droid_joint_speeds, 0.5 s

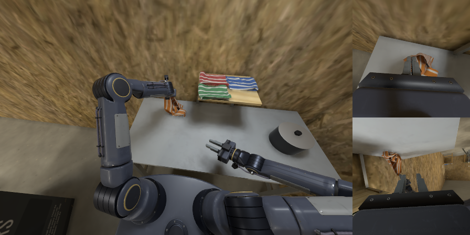R joints 80 52 51 138 66 17 -171, 362 -137 175, 50 80 -34, -85 53 0, 28. L joints -4 51 9 80 -82 36 -106, 699 168 208, 64 17 -75, 18 -98 -7, 2. Torso joints 583. Base. Head 8 52. Camera 47 9 790, 61 9 -79, 14 -99 0

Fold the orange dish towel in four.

[0.00, 0.00, 0.00, 0.00, 0.00, 0.00, 0.00, 0.75, 0.09, -0.15, 0.28, -0.19, 0.66, 0.38, -0.17, 0.99, 0.000, 0.000, 0.000, 0.000, 0.00, 0.00]
